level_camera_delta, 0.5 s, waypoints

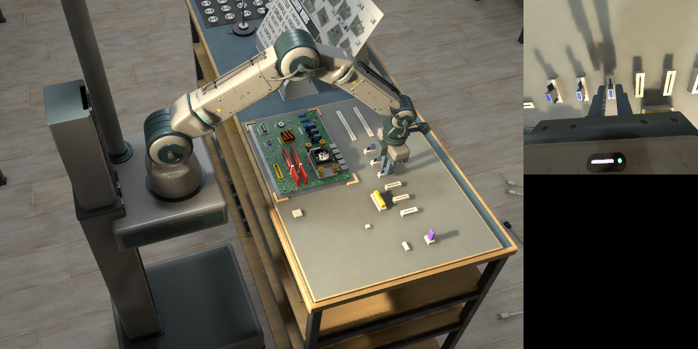R 362 1214 1091, 0 100 0, 30 0 -95, 16. Base. Camera 1257, 0 75 66, 100 1 0

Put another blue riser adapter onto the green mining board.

R500500500500500500484 B500500500
